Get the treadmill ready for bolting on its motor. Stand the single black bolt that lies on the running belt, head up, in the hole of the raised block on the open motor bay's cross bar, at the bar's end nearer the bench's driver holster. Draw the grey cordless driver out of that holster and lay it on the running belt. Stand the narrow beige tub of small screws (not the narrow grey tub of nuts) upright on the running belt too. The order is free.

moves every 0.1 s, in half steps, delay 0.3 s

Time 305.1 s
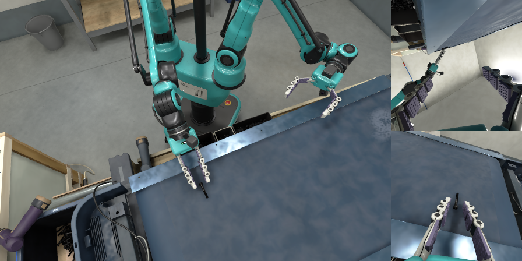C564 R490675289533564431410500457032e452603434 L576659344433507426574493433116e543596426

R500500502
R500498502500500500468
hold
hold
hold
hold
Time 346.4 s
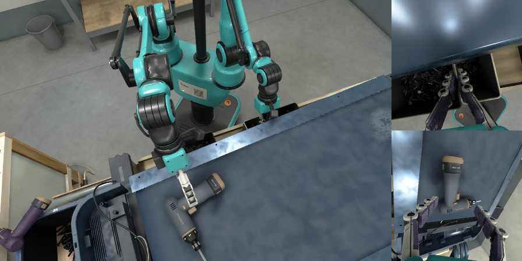C564 R482655278516589457538454420090e456622408 L558713351510594468406499467006e518596450

R461502614501506496460
R464532622503510492460
R468558621504516487461
R473578615506518485500
R475588610506520483500
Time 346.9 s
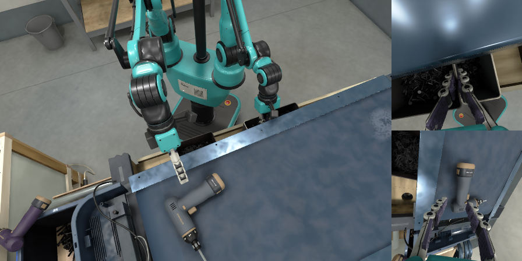C564 R476655293517588456536453419042e452609424 L558713351510594468406499467006e519596450

R478594604506520483500
R481600599508522483500
R484608591507522481500
R487612583509522481500
R491612568508520483500
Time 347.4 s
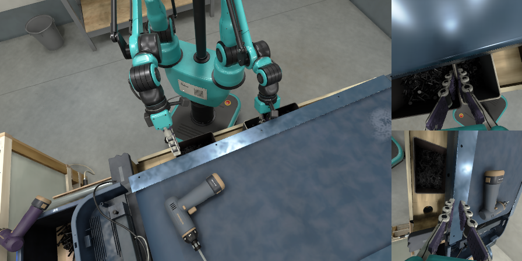C564 R470672316521587456519452414012e448598447 L558713351511594468406499467006e519596450

R497608551508518485500
R503594522507514489500
R507580493
R510570472
R509564464
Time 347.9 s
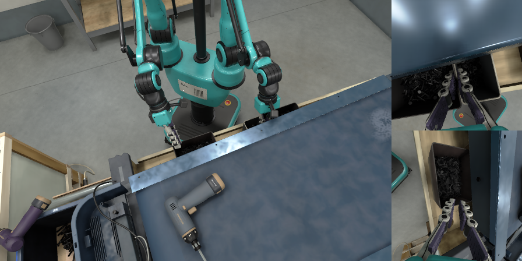C564 R468696330526586457500455411012e447596453 L558713351511594468406499467006e519596450

R485546464
R457526468
R431508471
R413504470
R403502469
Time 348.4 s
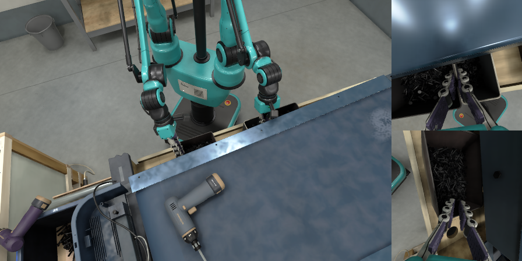C564 R469710324527587458497457410012e448601439 L558713351511594468406499467006e518596451

R405500471
R407498472
R407496472
R405496473
R408492474
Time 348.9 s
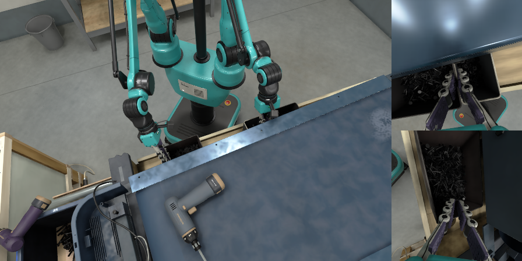C564 R454711318527587458498457410011e443603433 L558713352511594468406500467006e519596450

R417482485
R431468499
R452448521
R473432538498502500500
R505432548497506494500
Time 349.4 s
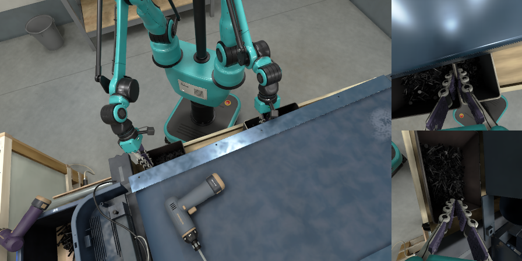C564 R437710313527587458498457410011e438606429 L558713352511594468406500467006e519596450

R541444549494512487518
R579464544491520479500
R606480538490526471500
R618492534489528465500
R623500532491528461530
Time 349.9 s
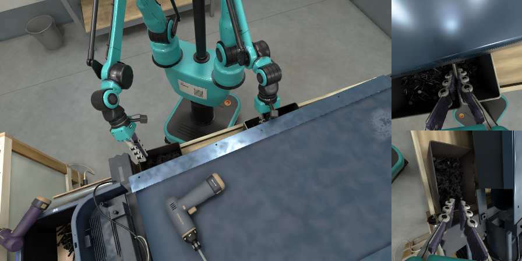C564 R436699320529585455492456411015e438601439 L558713352511594468406500467006e519596450

R623508528492526459500
R620516524492524459539
R618526520494524458500
R615532515494522456500
R614540507496522456500
